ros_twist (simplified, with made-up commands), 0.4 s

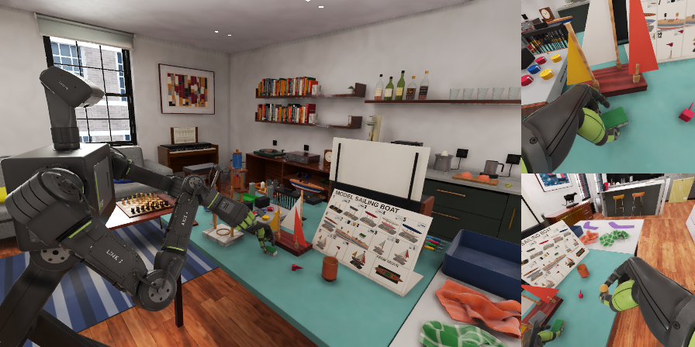R 543 -102 1042, 61 35 -71, 50 -87 0, 3, tips 15 34 124, 16 60 125, 7 44 65, -10 42 58, -22 41 52. L 694 103 813, 26 -34 -90, -79 -61 0, 29, tips 15 -16 124, 15 -77 125, 6 -44 74, -10 -41 66, -21 -39 59. Base. Camera 318 -856 1404, 31 92 -24, 95 -31 3

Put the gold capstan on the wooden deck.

right_twist: {linear: {x: 0.000, y: -0.001, z: 0.000}, angular: {x: 0.00, y: 0.00, z: 0.00}}
right_gripper: {position: 0.000}
right_thumb: {thumb_x: 0.000, thumb_y: 0.000, thumb_z: 0.000}
right_index: {index_x: 0.000, index_y: 0.000, index_z: 0.000}
right_middle: {middle_x: 0.000, middle_y: 0.000, middle_z: 0.000}
right_ring: {ring_x: 0.000, ring_y: 0.000, ring_z: 0.000}
right_little: {little_x: 0.000, little_y: 0.000, little_z: 0.000}
left_twist: {linear: {x: 0.005, y: -0.005, z: -0.023}, angular: {x: 0.00, y: 0.00, z: 0.00}}
left_gripper: {position: 0.029}
left_thumb: {thumb_x: 0.000, thumb_y: 0.000, thumb_z: 0.000}
left_index: {index_x: 0.000, index_y: 0.000, index_z: 0.000}
left_middle: {middle_x: 0.000, middle_y: 0.000, middle_z: 0.000}
left_ring: {ring_x: 0.000, ring_y: 0.000, ring_z: 0.000}
left_little: {little_x: 0.000, little_y: 0.000, little_z: 0.000}
cmd_vel: {linear: {x: 0.000, y: 0.000}, angular: {z: 0.000}}
